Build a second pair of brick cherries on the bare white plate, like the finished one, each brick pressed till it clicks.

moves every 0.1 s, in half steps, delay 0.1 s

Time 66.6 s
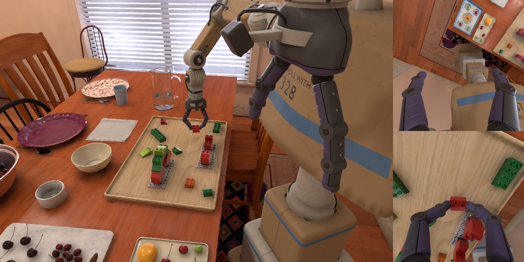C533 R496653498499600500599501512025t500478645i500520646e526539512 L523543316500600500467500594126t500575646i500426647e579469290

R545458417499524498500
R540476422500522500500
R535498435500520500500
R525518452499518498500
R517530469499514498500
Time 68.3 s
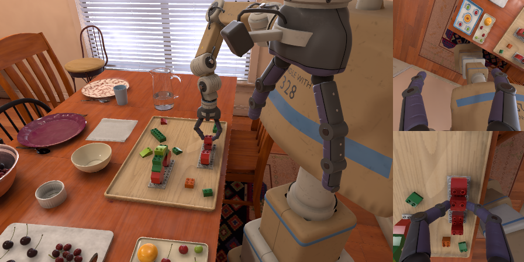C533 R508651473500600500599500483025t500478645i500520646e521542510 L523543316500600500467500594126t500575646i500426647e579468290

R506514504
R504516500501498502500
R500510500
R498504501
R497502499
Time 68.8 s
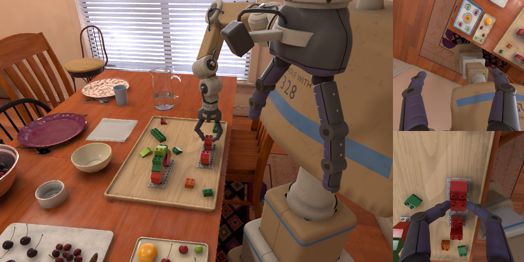C533 R509653474498600501599502484025t500478645i500520646e520543510 L523543316500600500467500594126t500575646i500426647e579468290

R501502497
R506502498
R508502499
R506508499
R503516501
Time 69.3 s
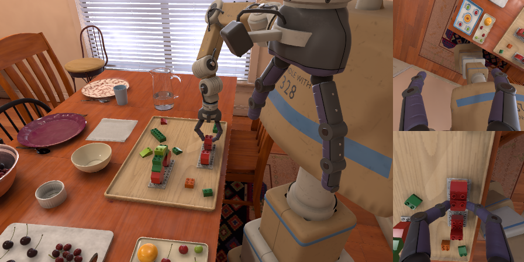C533 R509654474498600501599502484025t500478645i500519646e520543510 L523543316500600500467500594126t500575646i500426647e579468290

R502520499
R502522499
hold
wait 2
R503512501t500514496i500480493
R504506500t500499500i500499500
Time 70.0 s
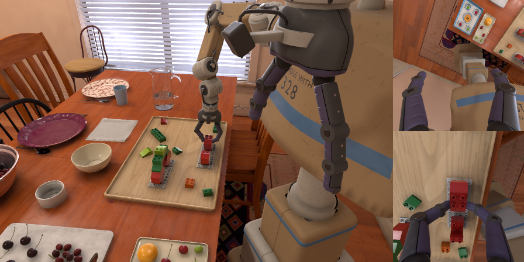C533 R508655474498600501599502484024t500478645i500519645e519543509 L524544316500600500467500594126t500575646i500426647e579468290

R504504500t500498500i500501500
R502502499t500496500i500503500
R502494499t500490500i500512500
R503484497t500488501i500515501
R502476488500498500500t500492501i500512501
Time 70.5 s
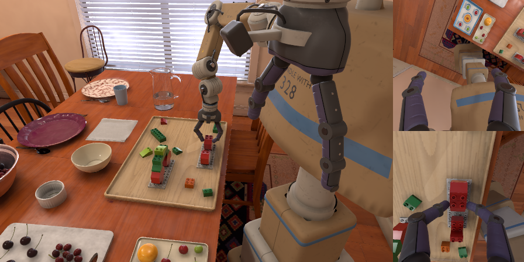C533 R509654475498600501599502484035t500472645i500524645e520543510 L523543317500600500467500594126t500575646i500426647e579468290

R499472477500496500500t500497501i500505501
R499470457500492500500
R496472436500488500500
R493480414500486500500e420524456
R492492397499486498500e392534427
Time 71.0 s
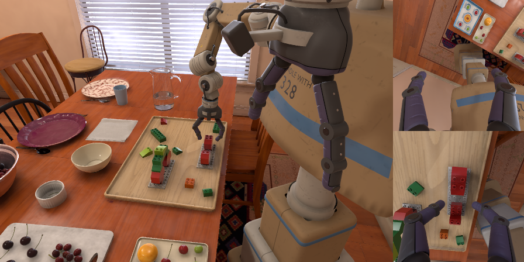C533 R508646466498600501599502489054t500465646i500535647e517544508 L523543316500600500467500594126t500575646i500426647e579468290

R491504388501484497500e380544399
R493514383501484497500e389548378
R492522381500484500500e405544365
R494528385500486500500
R494536396500486500500
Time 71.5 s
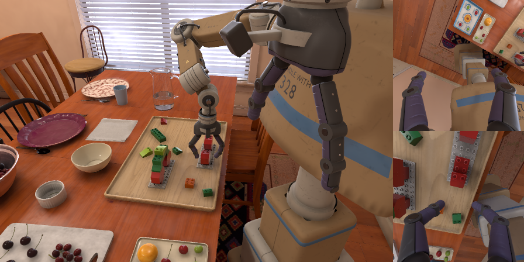C533 R505648436499600501600501504053t500465646i500535647e488555480 L523543316500600500467500594126t500575646i500426647e579468290

R496538410499488498500
R499536431497490499500
R499530452498492501500
R500524474
R499518487
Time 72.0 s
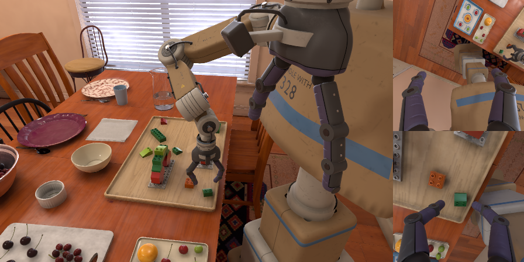C533 R504657415500600501599500514053t500465646i500535647e481564457 L523543316500600500467500594126t500575646i500426647e579468290

hold
R502504499
hold
hold
hold
R501512502
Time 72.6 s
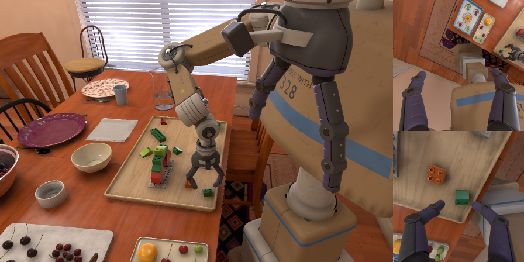C533 R503659413500600500599500514053t500465646i500535647e482566455 L523543316500600500467500594126t500575646i500426647e579468290

R501522502
R501524502
R500520500
R495514498
R491508499
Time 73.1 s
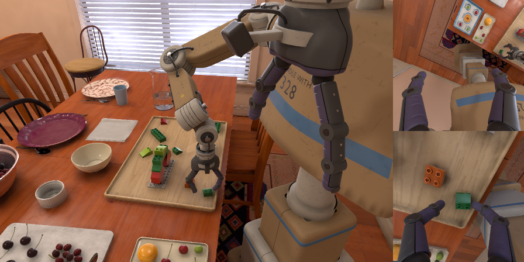C533 R502663413500600500599500514053t500465646i500535647e483568456 L523543316500600500467500594126t500575646i500426647e579468290

hold
R499502498
hold
hold
R498508501t500505500i500495500
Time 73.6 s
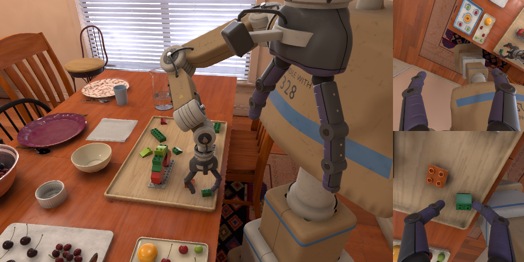C533 R501664413500600500599500514053t500465646i500535647e483568456 L523543316500600500467500594126t500575646i500426647e579468290

R496512500
R496510500t500505500i500495500
Rt500506500i500495500
Rt500506500i500495500
Rt500506500i500495500
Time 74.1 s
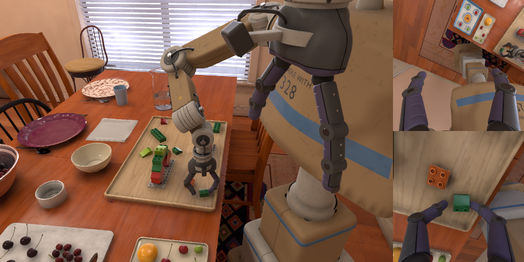C533 R500665413500600500599500514038t500473646i500528647e483569456 L523543316500600500467500594126t500575646i500426647e579468290

Rt500506500i500495500
Rt500506500i500495500
Rt500506500i500495500
Rt500505498i500493498
Rt500515494i500478491
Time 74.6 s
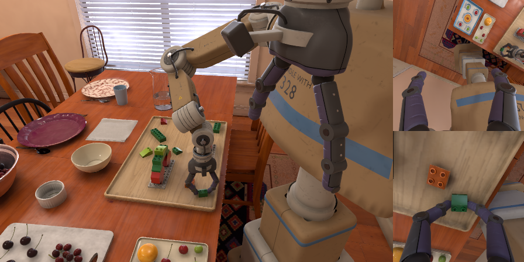C533 R500665413500600500599500514028t500479647i500524647e483569456 L523543316500600500467500594126t500575646i500426647e579468290

Rt500524488i500464482
Rt500527487i500461479
R503494501t500527487i500461480
R503486503500502500500
R504474514500504500500i500461479
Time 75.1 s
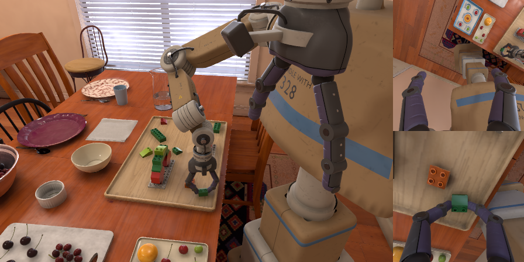C533 R501664413500600500599500514025t500481645i500522646e483568456 L523543316500600500467500594126t500575646i500426647e579468290

R504462529500506500500
R506450550500508500500e496456547
R511444565500510500500e502448565
R512444584500512500500
R514446598502514499500
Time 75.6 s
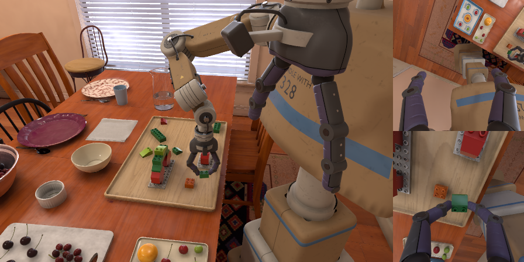C533 R502651425499600500600501507025t500481645i500522646e483560467 L523543316500600500467500594126t500575646i500426647e579468290

R516456608502514499500
R518464617502516499500
R517476621500516500500
R516488619500514500500
R514502609502514499500
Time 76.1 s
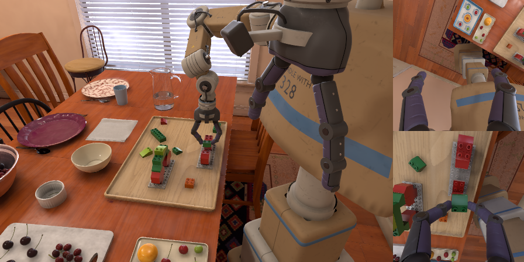C533 R506641456500600500600500493025t500481645i500522646e504547500 L523543316500600500467500594126t500575646i500426647e579468290

R514516594502512499500
R511522571500508500500
R508520549501506502500
R506518528
R503516512500502500500
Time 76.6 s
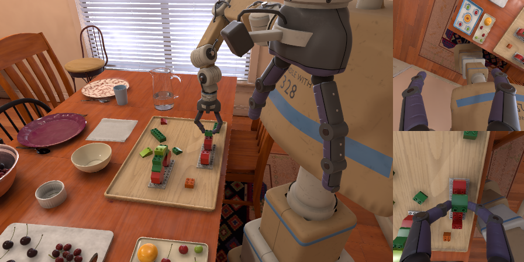C533 R508645477500600500599500484025t500481645i500522646e527539512 L523543316500600500467500594126t500575646i500426647e579468290

R501510502
hold
R504502498
hold
hold
hold
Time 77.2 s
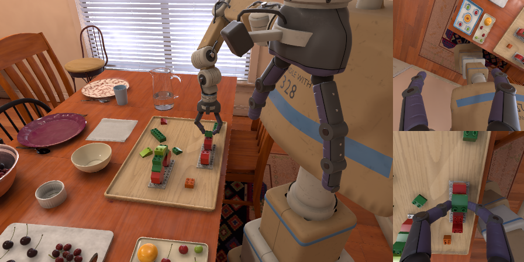C533 R508646477500600500599500484025t500481645i500522646e527539512 L523543316500600500467500594126t500575646i500426647e579468290

hold
R501512497503500501500
R500522496
R503516497
R506504499
hold
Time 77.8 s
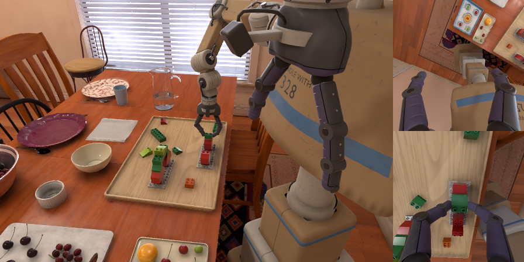C533 R508649477500600501599501484025t500481645i500522646e524540511 L523543316500600500467500594126t500575646i500426647e579468290

R505502502
R498502501
R495502498
R498508496
R504514498
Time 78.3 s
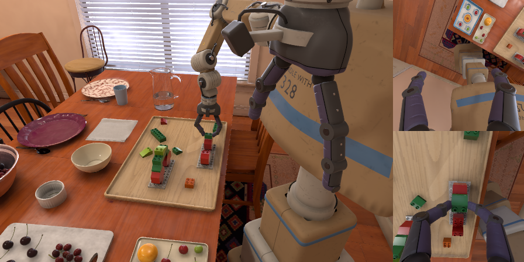C533 R508649477500600501599500484025t500481645i500522646e524540511 L523543316500600500467500594126t500575646i500426647e579468290

R504520498
R504522498
R504520498
hold
Ri500462482
hold
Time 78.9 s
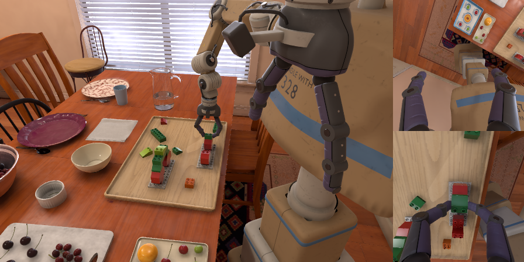C533 R508650477499600501599501484024t500481645i500522645e523540511 L524544316500600500467500594126t500575646i500426647e579468290

R504516498t500520492i500470488
R504512498t500507498i500489498
R504506498t500499500i500501500
R504504498t500497500i500502500
R504500498t500495500i500504500
R504492498t500486501i500512501
R504484498500496500500t500486501i500512501
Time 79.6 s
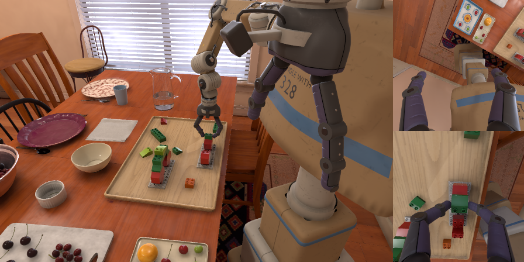C533 R508650477500600501599500484031t500477645i500525645e524540511 L523543317500600500467500594126t500575646i500426647e579468290

R499474498500486500500t500491501i500507501
R493466499500474500500
R478466499500458500500
R462472499500442500500
R443486499500430500500
